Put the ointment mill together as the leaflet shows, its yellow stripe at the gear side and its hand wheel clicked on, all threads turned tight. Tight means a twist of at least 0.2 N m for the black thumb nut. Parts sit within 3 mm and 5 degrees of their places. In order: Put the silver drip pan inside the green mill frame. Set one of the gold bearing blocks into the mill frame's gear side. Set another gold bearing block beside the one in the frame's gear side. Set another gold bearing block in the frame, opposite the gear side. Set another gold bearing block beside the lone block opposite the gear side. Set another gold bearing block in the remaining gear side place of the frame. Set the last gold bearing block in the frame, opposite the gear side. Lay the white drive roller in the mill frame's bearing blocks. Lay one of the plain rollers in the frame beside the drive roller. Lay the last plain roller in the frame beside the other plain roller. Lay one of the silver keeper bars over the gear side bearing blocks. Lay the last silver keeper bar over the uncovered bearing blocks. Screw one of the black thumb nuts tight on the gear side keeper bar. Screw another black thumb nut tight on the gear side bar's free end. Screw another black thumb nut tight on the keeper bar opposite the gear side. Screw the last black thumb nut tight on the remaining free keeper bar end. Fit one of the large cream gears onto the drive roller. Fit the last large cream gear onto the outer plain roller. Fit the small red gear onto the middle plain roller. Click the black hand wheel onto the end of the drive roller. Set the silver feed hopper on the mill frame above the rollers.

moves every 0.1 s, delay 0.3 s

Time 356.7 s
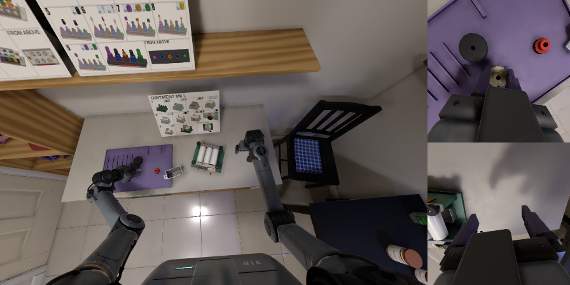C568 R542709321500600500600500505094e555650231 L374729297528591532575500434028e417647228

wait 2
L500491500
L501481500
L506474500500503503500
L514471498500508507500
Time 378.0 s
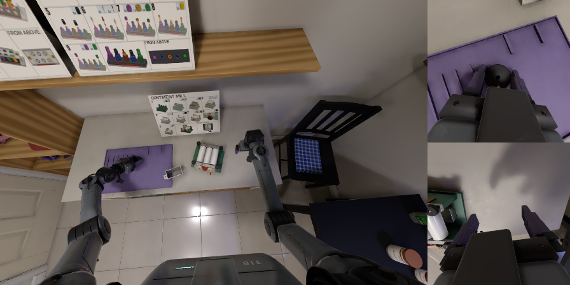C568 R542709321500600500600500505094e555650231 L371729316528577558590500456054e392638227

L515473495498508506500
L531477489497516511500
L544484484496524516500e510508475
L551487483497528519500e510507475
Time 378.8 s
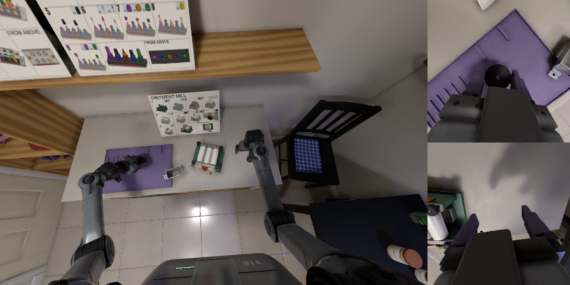C568 R542709321500600500600500505094e555650231 L389715310525586544567517428054e398643210

R470493514500473500460 L552484486508529519500
R464492517500468500460 L553484486510529517500
R462492518500465500460 L553485487513529516500
R461494518500464501460 L555488487515530515500e483486483
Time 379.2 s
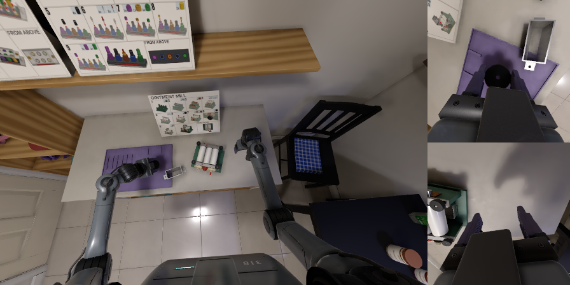C568 R537708323500600500598500522069e554649235 L412708302515591539521535409054e398642198

R462497518500465501460 L556491486516530514500e484488491
R461500518500465500460 L556494486518530512500e488492496
R462503518500466500467 L556497486520530510500
R469508514500472501500 L557498486521529508500
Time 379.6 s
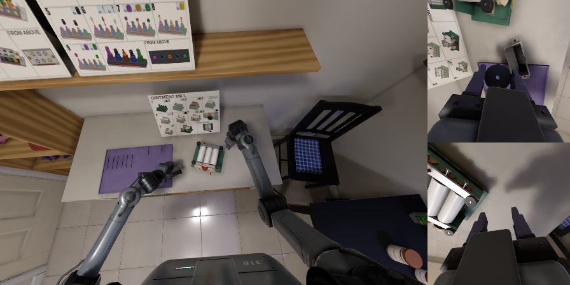C568 R521705331500600500574500568047e549645246 L436702295512586549470550419054e392637189

R477514511501479501500 L558498486521529506500
R488523506501488500500 L559498486521530503500
R495529502500496500500 L556498486521529501500
R499527498 L546502487517523500500
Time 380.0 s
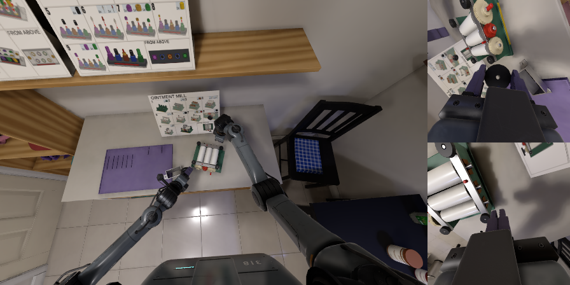C568 R505706339500600499532501595000e543637259 L461700289525573564433561458054e390636189

R499520496 L533507490512517499500
R498511494 L518512495506510499500
R497503493 L506514499502504499500
L502509499
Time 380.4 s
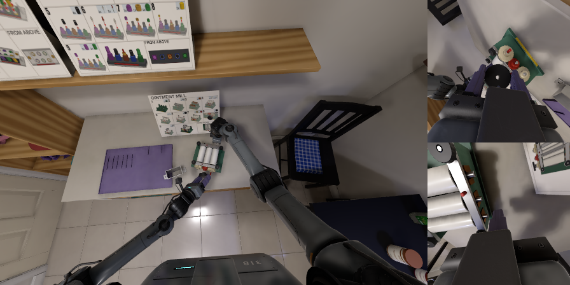C568 R502717340500600499522500598000e541632266 L485700282550554568423564506054e392638191

hold
hold
L499500501
hold
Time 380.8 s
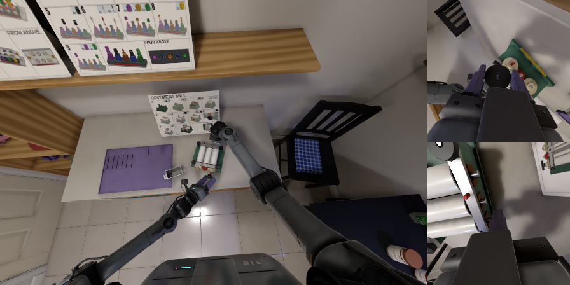C568 R501720337500600500522500598000e541633264 L490704281557549566425564517054e394640194

hold
L500508501
L500516501
L501523502
L501527502
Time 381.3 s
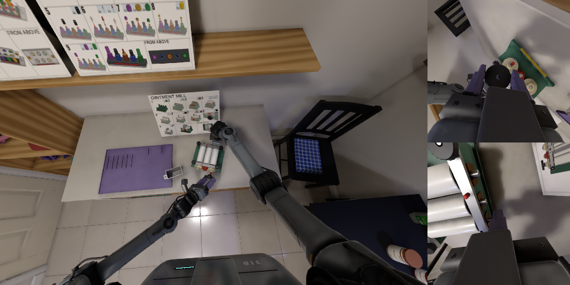C568 R501720337500600500522500598000e541633264 L490705281557549566425564517054e394640194

L500523501
L500515501
R500500499 L500509502
L501505503
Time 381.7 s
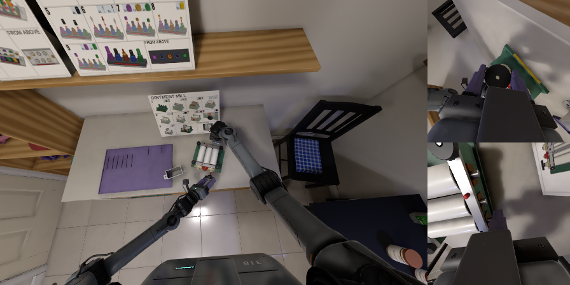C568 R501720337500600500522500598000e541633264 L490714282557549566425564517054e398642196

L502502505
L501501507
hold
hold
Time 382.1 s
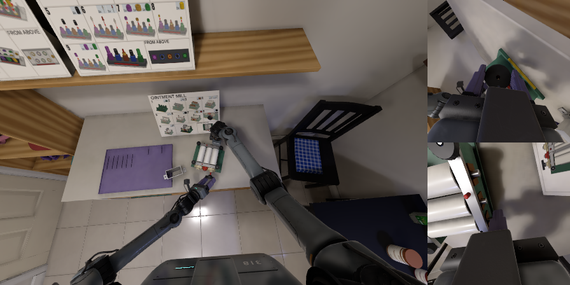C568 R501720337500600500522500598000e541634264 L490719283557549566425564517054e401643197

hold
L500500502
L499499498
L499492497
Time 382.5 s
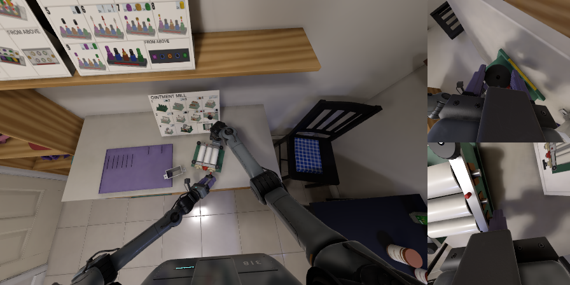C568 R501720337500600500522500598000e541634264 L491719283558549566426564517054e401644198

L499484496
L499477498
L499474499e491494493
L500477500
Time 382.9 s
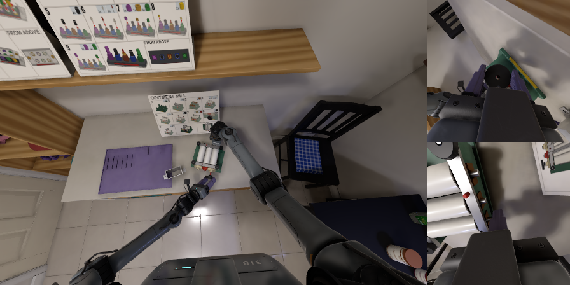C568 R501720337500600500522500598000e541634264 L490716282557549566425564517054e400643197

L500483500
L500491500
L500497500
hold
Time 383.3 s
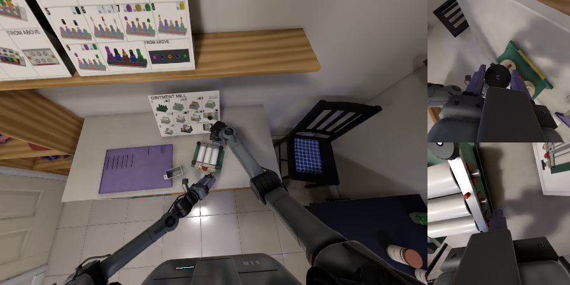C568 R501720337500600500522500598000e541634264 L490707282557549566425564517054e396641194

hold
L501507500
L501515500
L501522501
L501526500
